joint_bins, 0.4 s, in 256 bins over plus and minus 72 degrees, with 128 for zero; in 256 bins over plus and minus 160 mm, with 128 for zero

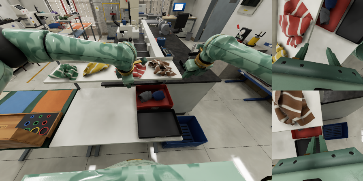R joints 80 61 -71 107 103 -99 70, 510 -313 356, 36 4 -93, 9 -100 -1, 13. L joints 106 16 -104 102 102 -90 35, 489 22 354, 42 0 -91, -89 -17 -42, 61. Torso joints 454. Base. Head -3 48. Camera 111 -5 689, 67 -3 -74, -5 -100 0

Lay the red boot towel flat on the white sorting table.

128 128 128 128 128 128 128 30 126 141 136 125 132 134 105 121 128 128 128 128 128 128
